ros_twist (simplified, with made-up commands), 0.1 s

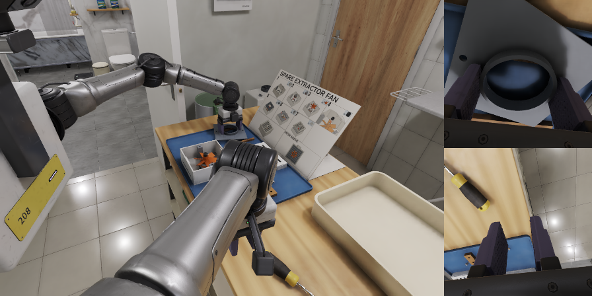R 520 -161 199, 0 1 -100, -97 -26 0, 29. L 586 526 34, 0 1 -100, 94 34 0, 78. Base. Camera 456 -429 598, 8 82 -57, 100 -10 1

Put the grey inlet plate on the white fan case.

right_twist: {linear: {x: 0.000, y: 0.000, z: 0.000}, angular: {x: 0.00, y: 0.00, z: 0.00}}
right_gripper: {position: 0.029}
left_twist: {linear: {x: -0.001, y: -0.010, z: 0.080}, angular: {x: 0.00, y: 0.00, z: -0.09}}
left_gripper: {position: 0.070}
cmd_vel: {linear: {x: 0.000, y: 0.000}, angular: {z: 0.00}}
